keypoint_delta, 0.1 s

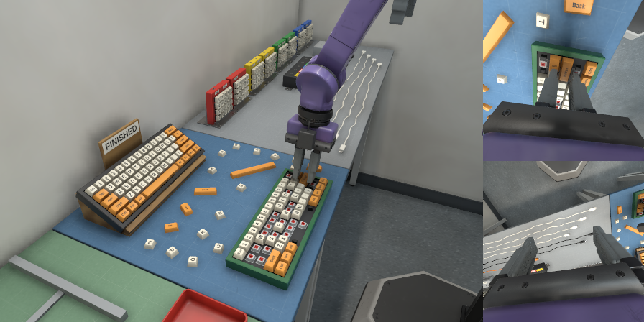R 377 175 872, 0 100 0, -54 0 -84, 94. L 138 453 619, -7 99 -11, 90 1 -44, 22. Camera 1320, 0 56 83, 100 0 0

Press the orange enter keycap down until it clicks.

R499500499501499500501500500 L489498498505504528505501528
